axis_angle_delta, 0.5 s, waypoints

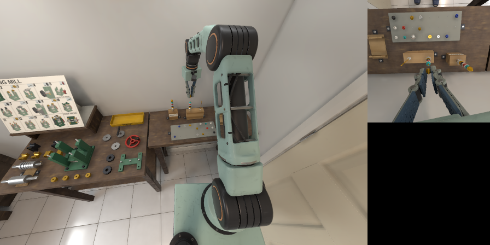R 634 80 220, 0 0 -100, -34 94 0, 13. Base. Camera -5 134 734, 62 -1 -79, -2 -100 0

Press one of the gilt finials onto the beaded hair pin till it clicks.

position: -0.2 -0.1 -1.2; rotation: 0.65 -0.73 -0.24 0.1; gripper: 0.0
base: 0.0 0.0 0.0
